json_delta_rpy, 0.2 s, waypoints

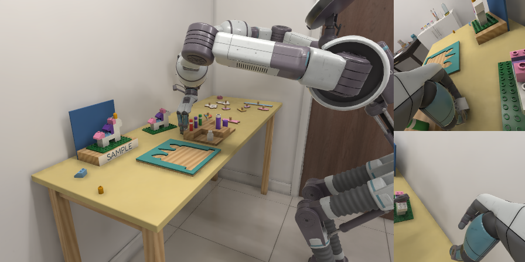R 906 -129 254, 0 0 -100, 91 42 0, 26, tips 22 26 153, 22 90 155, 9 54 93. L 759 143 21, 0 0 -100, 30 -95 0, 13, tips 21 -35 153, 23 -83 155, 9 -54 91. Base. Camera 92 1189 461, 46 -82 -34, -87 -49 -1

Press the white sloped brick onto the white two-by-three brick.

{"right": {"position": {"x": 0.2, "y": 0.0, "z": -0.1}, "thumb": {"thumb_x": 0.1, "thumb_y": -0.1, "thumb_z": 0.0}, "index": {"index_x": -0.1, "index_y": -0.7, "index_z": 0.0}, "middle": {"middle_x": 0.0, "middle_y": 0.3, "middle_z": -0.5}}, "left": {"position": {"x": 0.1, "y": -0.3, "z": -0.1}, "rotation": {"roll": -0.2, "pitch": 0.0, "yaw": 0.0}, "grip": 0.00, "thumb": {"thumb_x": 1.1, "thumb_y": -13.3, "thumb_z": -3.8}, "index": {"index_x": 2.0, "index_y": 14.3, "index_z": -3.9}, "middle": {"middle_x": 0.0, "middle_y": 0.1, "middle_z": -3.9}}, "base": {"forward": 0.1, "left": -0.1, "turn_left": 0.0}}
